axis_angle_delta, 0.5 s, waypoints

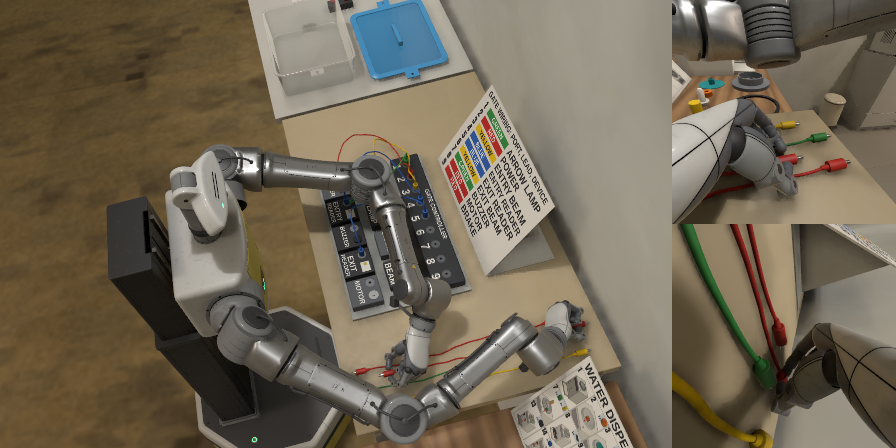R 877 -310 827, 76 -7 -64, 15 99 6, 0, tips 18 39 122, 19 64 123, 7 48 69, -11 45 62. L 383 -307 829, -65 -3 -76, 1 100 -5, 7, tips 17 -33 122, 18 -66 123, 7 -47 80, -11 -44 71. Base. Camera 319 -890 2399, 2 56 -83, 97 -22 -13

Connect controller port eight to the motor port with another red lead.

right position: 0.0 0.0 -0.1; thumb: 0.2 2.2 -1.0; index: 0.5 -2.3 -1.3; middle: 0.0 0.1 -0.1; ring: 0.0 0.2 -0.2
left position: 0.0 -0.5 -0.4; rotation: -0.93 -0.35 0.04 0.1; gripper: 0.8; thumb: 0.0 0.0 0.0; index: 0.0 -0.3 0.0; middle: 0.0 0.0 0.0; ring: 0.0 0.0 0.0
base: 0.0 0.0 0.0
